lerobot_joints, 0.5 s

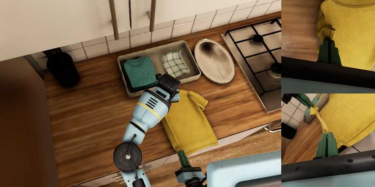R joints 59 -15 -76 114 -43 -96 83, 407 153 955, 95 21 -25, 4 -85 -53, 2. L joints 134 28 -98 67 -78 95 -137, 627 220 989, -1 1 -100, 8 -100 -1, 3. Torso joints 366. Base. Camera 248 345 1944, 42 -2 -91, -3 -100 1
{"right_j1.pos": 58.9, "right_j2.pos": -14.8, "right_j3.pos": -76.0, "right_j4.pos": 114.4, "right_j5.pos": -43.2, "right_j6.pos": -96.5, "right_j7.pos": 82.7, "right_grip.pos": 2, "left_j1.pos": 134.2, "left_j2.pos": 28.3, "left_j3.pos": -97.5, "left_j4.pos": 66.6, "left_j5.pos": -78.1, "left_j6.pos": 95.0, "left_j7.pos": -137.2, "left_grip.pos": 3, "t1.pos": 366.1, "forward.pos": 0.0, "left.pos": 0.0, "turn_left.pos": 0.0}

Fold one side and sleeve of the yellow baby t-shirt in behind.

{"right_j1.pos": 57.3, "right_j2.pos": -14.5, "right_j3.pos": -74.0, "right_j4.pos": 115.7, "right_j5.pos": -42.5, "right_j6.pos": -96.9, "right_j7.pos": 98.4, "right_grip.pos": 0, "left_j1.pos": 132.7, "left_j2.pos": 25.1, "left_j3.pos": -97.4, "left_j4.pos": 64.1, "left_j5.pos": -78.6, "left_j6.pos": 94.1, "left_j7.pos": -143.0, "left_grip.pos": 2, "t1.pos": 367.1, "forward.pos": 0.0, "left.pos": -0.1, "turn_left.pos": 0.0}
